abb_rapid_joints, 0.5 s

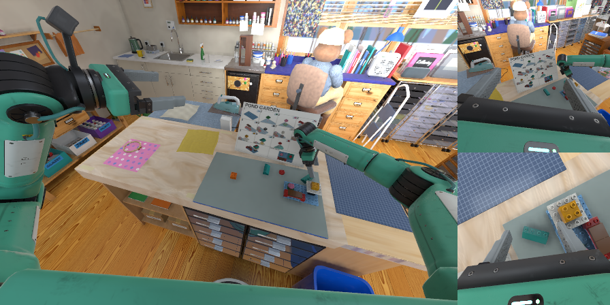R joints 69 38 -81 71 -118 108 152, 645 -385 104, -25 -43 -87, -87 50 0, 80. L joints 57 51 -16 140 -109 72 21, 485 170 552, 72 -65 -26, -69 -70 -17, 110. Torso joints 822. Base. Camera 138 5 696, 71 4 -70, 6 -100 0
T_ROB_R: MoveAbsJ [69.5,37.9,-81.4,71.4,-117.6,107.6,152.5], vmax, fine, tool0;
T_ROB_R: g_MoveTo 79.8;
T_ROB_L: MoveAbsJ [56.9,51.1,-15.7,140.1,-109.3,71.9,21.3], vmax, fine, tool0;
T_ROB_L: g_MoveTo 110.0;
Set_torso [822.2];
Set_base [0.0,0.0,0.0];

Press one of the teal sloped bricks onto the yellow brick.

T_ROB_R: MoveAbsJ [67.1,34.0,-77.4,60.3,-113.3,109.4,165.7], vmax, fine, tool0;
